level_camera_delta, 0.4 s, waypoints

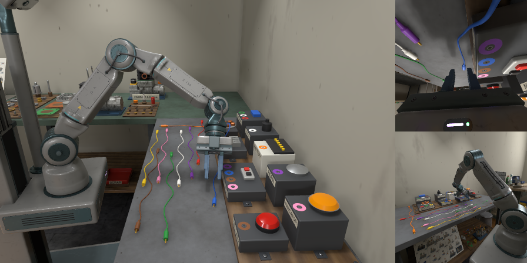R 47 440 732, -7 76 -64, 99 0 -11, 28. Camera 495, 0 37 93, 100 0 0

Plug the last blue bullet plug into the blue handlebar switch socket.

R501528446500501500491
